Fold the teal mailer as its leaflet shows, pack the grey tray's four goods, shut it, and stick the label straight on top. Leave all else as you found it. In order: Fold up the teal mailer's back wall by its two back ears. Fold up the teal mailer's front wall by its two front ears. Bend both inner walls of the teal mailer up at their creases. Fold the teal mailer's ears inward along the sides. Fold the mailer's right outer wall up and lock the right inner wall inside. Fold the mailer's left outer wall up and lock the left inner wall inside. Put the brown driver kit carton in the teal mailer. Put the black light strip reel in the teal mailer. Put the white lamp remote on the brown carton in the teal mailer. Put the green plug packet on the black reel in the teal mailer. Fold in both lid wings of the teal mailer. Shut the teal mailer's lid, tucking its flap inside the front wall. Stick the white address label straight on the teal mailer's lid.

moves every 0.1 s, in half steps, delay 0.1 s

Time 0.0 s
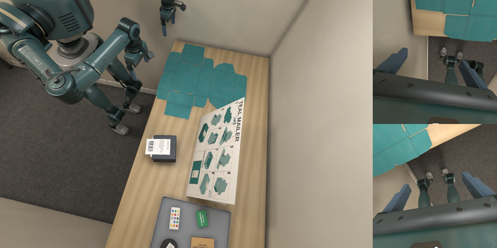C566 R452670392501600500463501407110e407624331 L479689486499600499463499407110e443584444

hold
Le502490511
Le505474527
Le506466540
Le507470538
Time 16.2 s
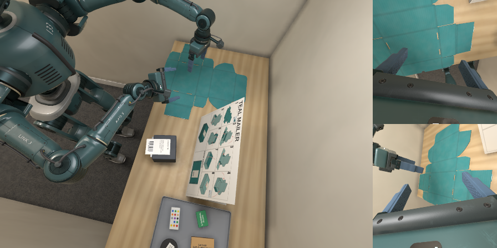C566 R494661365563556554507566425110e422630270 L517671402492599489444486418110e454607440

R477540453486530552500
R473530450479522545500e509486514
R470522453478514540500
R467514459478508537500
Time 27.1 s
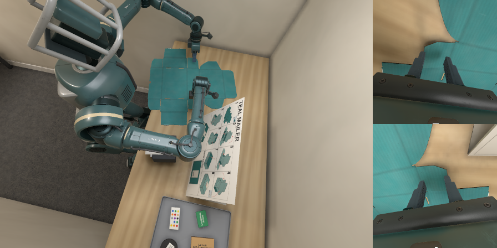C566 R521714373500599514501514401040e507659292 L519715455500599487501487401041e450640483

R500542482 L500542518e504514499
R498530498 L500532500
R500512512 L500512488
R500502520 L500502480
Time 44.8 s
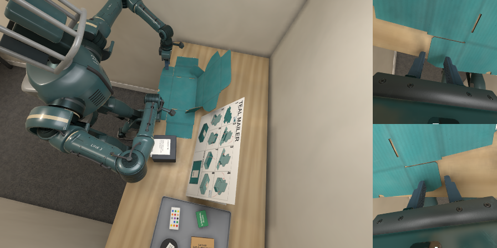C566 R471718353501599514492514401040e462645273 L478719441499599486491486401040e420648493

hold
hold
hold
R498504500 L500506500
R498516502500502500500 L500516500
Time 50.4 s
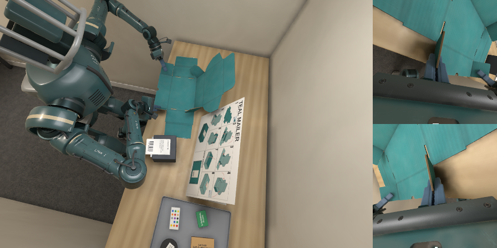C566 R471714365541578547477559423002e457657264 L477715430532578446509441420002e398655497

R515488497527514550500 L515488499483486554500
R517490497527518550500 L515488499483484556500
R517490497525520550500 L516488499485482554500
R519490498525522548500e485502481 L515488497486478552500
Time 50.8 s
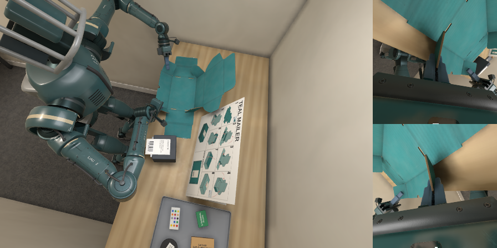C566 R474712364521579558453560435002e453657258 L479713431510578439534439428002e408652496

R517490497523526547500e487512485 L515488497486476550500
R517488497522530545500e488518489 L513488496486472550500
R517490497520532545500 L513488496488468549500
R516490499517534546500 L513488496491468547500
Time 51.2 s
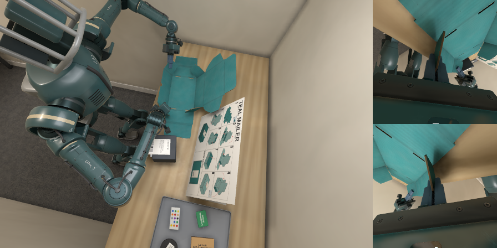C566 R476710363504571571426550454002e449660254 L482711431492570430564450442002e419650494

R516492499515536546500 L513490494495468548500
R515494499511536545500 L513492494497466546500
R515492499509536547500 L513490494499466547500
R514494501507536546500 L511492494501466547500
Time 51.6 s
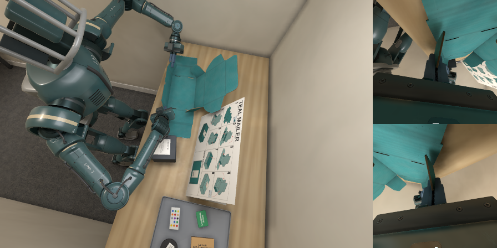C566 R479708362500560580405524482002e446665251 L485709432486560421591476465002e425651492

R514496501505536546500 L512494492505466546500
R514498501501536547500e509482506 L512496492507466546500e511506498
R514500503499534547500 L512498492509468547500e511506496
R514504503495532548500 L512502492513470545500
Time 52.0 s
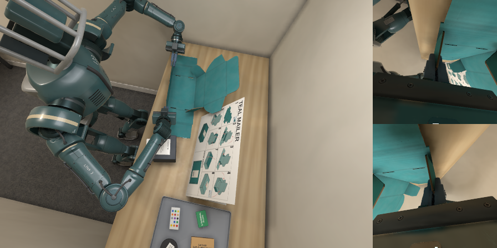C566 R481707361500556583400495504002e445665250 L487708432485556419599505486002e426651491

R514506503493530547500 L512504490515470546500
R514506503491530547500 L512504490518472544500
R513506505488530549500 L512504490520474545500
R513506505488526551500 L512504490522476545500
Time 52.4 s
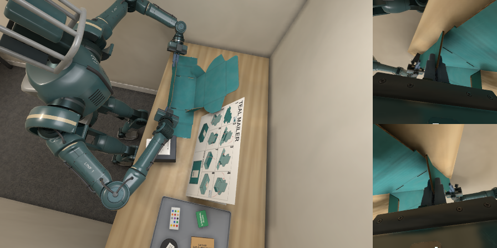C566 R483708361500558581411462526002e447662252 L489709432485558420592538510002e429651490

R513508505486522550500e532456533 L512504490521478547500
R513510505486520550500e540432545 L512506490523482547500e541502478
R515512505484518552500e541428553 L514508491523484547500e544510474
R516514503483514554500e541438563 L512510490523486547500
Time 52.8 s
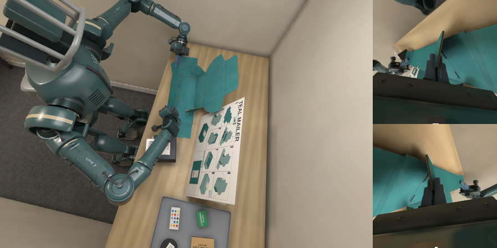C566 R486710361492563577436437545002e453654258 L492711431478564426571562533002e435650487

R516510503484512548500e536448564 L512506490522488545500
R510506502490506531500e524470545 L508502489515494527500
L504498493
L501498494499502504500
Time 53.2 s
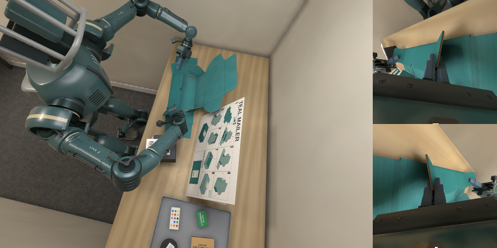C566 R488712362479566572463426556002e459644268 L494714430466566433547573550002e444650481

R502502502499500504500 L501498494
hold
hold
R496496501508490479500 L495492495487510481500
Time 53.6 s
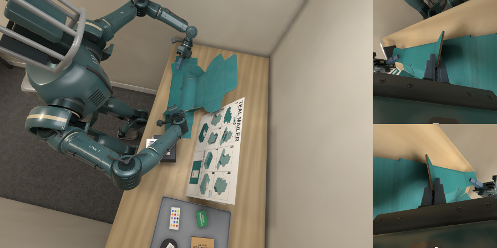C566 R488712362479566572463426557002e459643268 L494714430466566433546574550002e444650481

R490490500517482456500 L490486498474518458500
R485484501519478445500 L486482497469524449500
R487482504518476442500 L486482497472526447500
R487486504513474443500 L486484497474528448500
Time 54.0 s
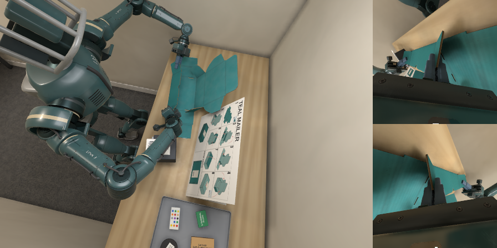C566 R486710361491562578436437543002e455645262 L492711431476563426571563532002e437652486

R487488504511472443500 L486486497476532446500
R487490504509468445500 L487488495480534447500
R487492504507466444500e489516486 L485492495482536447500
R489494506503464445500e494510491 L485494495486536446500
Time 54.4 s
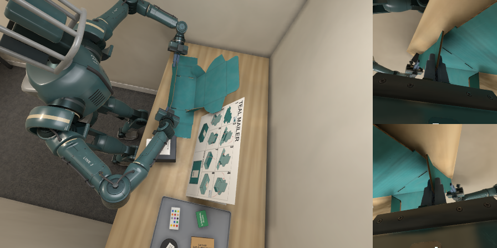C566 R483708361499558582409466523002e451650255 L489709432484558420594534506002e429654490

R489496506499464445500e497506495 L487494495490536445500
R489498506496464446500e500502498 L487496493494538448500
R489502506494462450500e505498505 L487500491498540449500
R490502508489460451500 L489502492502542449500
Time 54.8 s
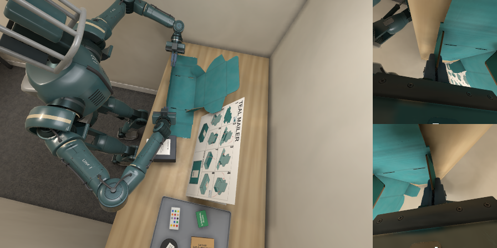C566 R480708361500557582400505497002e449652252 L486709432486558420598496479002e425654492

R492504509485460452500 L489504492504542450500
R492506509481460451500 L489506492508542451500
R492506509479462453500 L490506490512540449500
R494506509478468459500 L492504490517540454500
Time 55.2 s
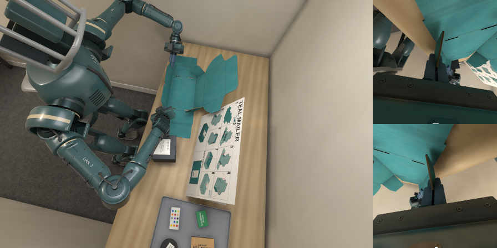C566 R478709362499566575413537466002e450650254 L484710432485566427579464451002e423655492

R496504509481474464500 L494502489522542460500
R498504508485482475500 L498500487529544469500
R499500506489488482500 L501496484533546478500e542484486
R501500506491492486500 L501496484536548483500e547482479
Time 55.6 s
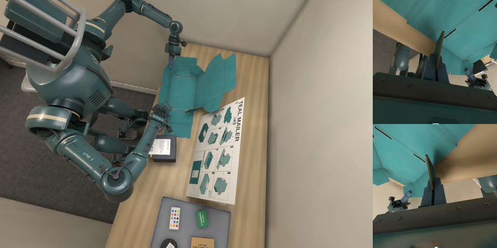C566 R476710363502575566431549446002e454643259 L483711431483582445548458423002e424653492

R501500506492494488500 L501496484538548483500e549482477
R501500506492494488500 L499498484540546483500e550480473
R501500504494494491500e506476520 L500496482540544485500
R501500504495496495500 L499496484541544490500
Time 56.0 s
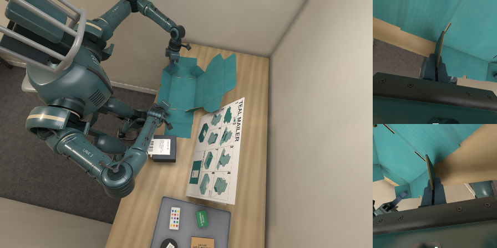C566 R476710363505579561440551439002e455639262 L482711428480596479512481403002e434649487

L499498484542544494500
R503500505498500500500 L499498484542544494500
R503500505498500500500 L499498484544544494500
R503500505498500500500 L497500483544544494500
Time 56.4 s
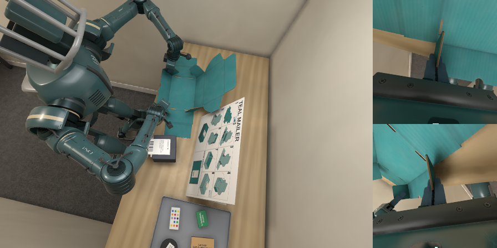C566 R476710364505581559442551436002e456636265 L482711425485597520475516405002e450644476

R504500503498500500500 L497500483544544494500
R504500503498498500500 L497502485542542496500
R504498503496498499500 L496502487538538495500e545482436
L498500491523524496500e527482458
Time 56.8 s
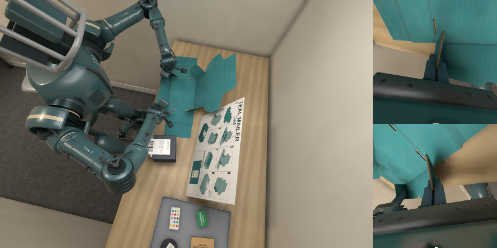C566 R476710364505581558444550434002e456636265 L481711423498587549451541423002e458642466

hold
hold
hold
R505498505487488502500 L502494500490488500500
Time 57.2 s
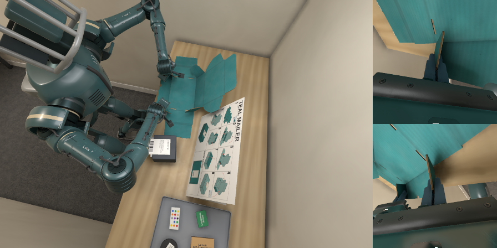C566 R476710364505582557444550433002e456635266 L481712422502584554446547430002e462640461

R507496507475476503500 L504494503477476502500
R508496512469470504500 L507494505465464503500
R508498512467468504500 L507494507458456504500
R506498511465466503500 L504494509455454503500
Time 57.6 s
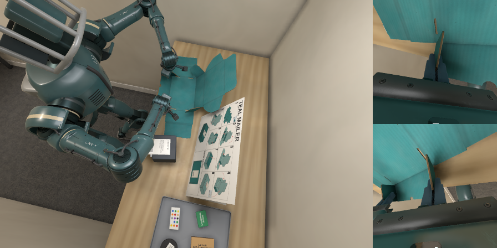C566 R477710365494591541457535417002e460634273 L481711423492592537460531414002e457641468

R506498511465464503500 L504496511455454503500
R504500513465464503500 L502496511456456504500
R504500513462462505500 L502498511458458504500
R503502515458460504500 L502500509465464503500
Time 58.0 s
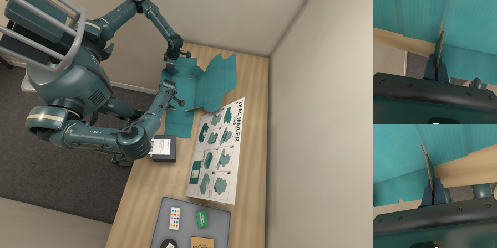C566 R477709367484598513481510402002e465632289 L482710426483598501491500400002e445645480

R503502517456458504500 L500500508469468502500
R501504516456456504500e495500617 L498500508471470502500
R499504514456456504500e488506614 L499502506473472503500e458506524
R497506514456456504500e482514613 L499502506473474503500
